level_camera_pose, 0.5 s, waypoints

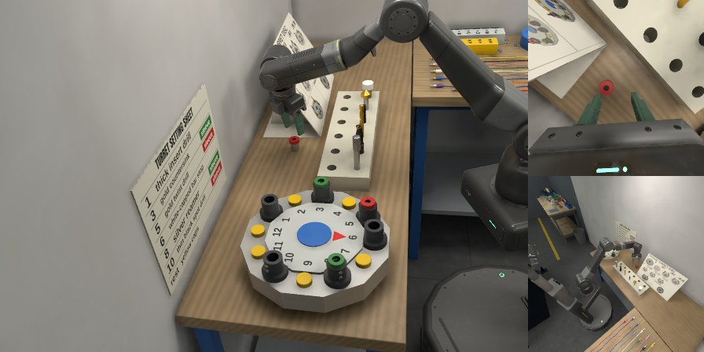R -16 795 1281, 11 99 8, 59 0 -81, 52. Base. Camera 895, -8 60 80, 99 13 0
R496699570511599508559500419052 B500500500

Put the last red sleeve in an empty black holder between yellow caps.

R494704576512599509561500421052
